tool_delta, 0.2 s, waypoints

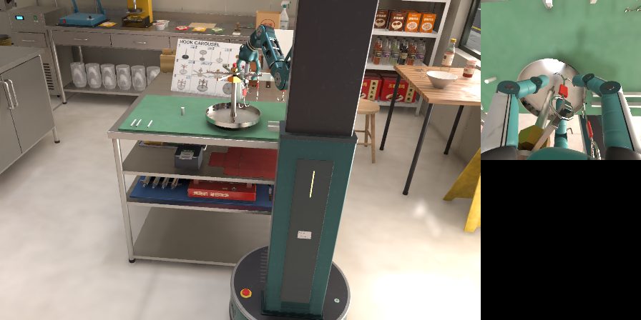R 50 555 1779, -5 99 13, 80 12 -58, 45, tips 0 -31 152, 27 15 152, -26 15 152. Base. Camera 1558, 2 49 87, 100 -4 0

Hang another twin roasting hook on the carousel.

R501505481499500499506t500498500i503502500m497502500
